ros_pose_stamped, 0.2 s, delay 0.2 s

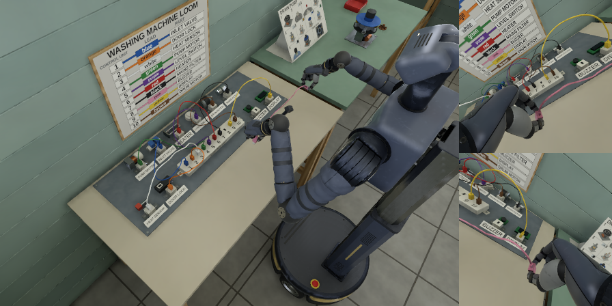R 499 -286 160, 0 10 -100, 100 5 0, 5, tips 15 33 124, 16 61 126, 6 45 63, -10 43 56, -22 42 51. L 473 128 158, 1 -9 -100, -100 -8 0, 5, tips 16 -32 124, 15 -60 126, 7 -45 63, -10 -43 56, -22 -42 51. Base. Camera 6 826 1194, 39 -44 -81, -73 -69 3
right_pose: {position: {x: 0.4989, y: -0.2862, z: 0.1603}, orientation: {x: -0.688, y: -0.724, z: -0.035, w: 0.035}}
right_gripper: {position: 0.0054}
right_thumb: {thumb_x: 0.0151, thumb_y: 0.0325, thumb_z: 0.1241}
right_index: {index_x: 0.0157, index_y: 0.0608, index_z: 0.1257}
right_middle: {middle_x: 0.0062, middle_y: 0.0451, middle_z: 0.0631}
right_ring: {ring_x: -0.0104, ring_y: 0.0428, ring_z: 0.0560}
right_little: {little_x: -0.0219, little_y: 0.0421, little_z: 0.0511}
left_pose: {position: {x: 0.4731, y: 0.1279, z: 0.1577}, orientation: {x: 0.733, y: -0.679, z: 0.034, w: 0.031}}
left_gripper: {position: 0.0054}
left_thumb: {thumb_x: 0.0155, thumb_y: -0.0323, thumb_z: 0.1244}
left_index: {index_x: 0.0154, index_y: -0.0605, index_z: 0.1261}
left_middle: {middle_x: 0.0067, middle_y: -0.0451, middle_z: 0.0629}
left_ring: {ring_x: -0.0097, ring_y: -0.0432, ring_z: 0.0558}
left_little: {little_x: -0.0220, little_y: -0.0416, little_z: 0.0510}
base: {forward: 0.0000, left: 0.0000, turn_left: 0.000}

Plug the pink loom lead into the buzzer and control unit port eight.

right_pose: {position: {x: 0.5381, y: -0.2346, z: 0.1585}, orientation: {x: -0.680, y: -0.710, z: -0.130, w: 0.133}}
right_gripper: {position: 0.0000}
right_thumb: {thumb_x: 0.0160, thumb_y: 0.0421, thumb_z: 0.1213}
right_index: {index_x: 0.0174, index_y: 0.0514, index_z: 0.1229}
right_middle: {middle_x: 0.0061, middle_y: 0.0452, middle_z: 0.0631}
right_ring: {ring_x: -0.0102, ring_y: 0.0425, ring_z: 0.0561}
right_little: {little_x: -0.0212, little_y: 0.0413, little_z: 0.0518}
left_pose: {position: {x: 0.5264, y: 0.1350, z: 0.1564}, orientation: {x: 0.724, y: -0.668, z: 0.124, w: 0.116}}
left_gripper: {position: 0.0000}
left_thumb: {thumb_x: 0.0165, thumb_y: -0.0443, thumb_z: 0.1209}
left_index: {index_x: 0.0176, index_y: -0.0483, index_z: 0.1225}
left_middle: {middle_x: 0.0067, middle_y: -0.0451, middle_z: 0.0628}
left_ring: {ring_x: -0.0098, ring_y: -0.0428, ring_z: 0.0559}
left_little: {little_x: -0.0214, little_y: -0.0408, little_z: 0.0517}
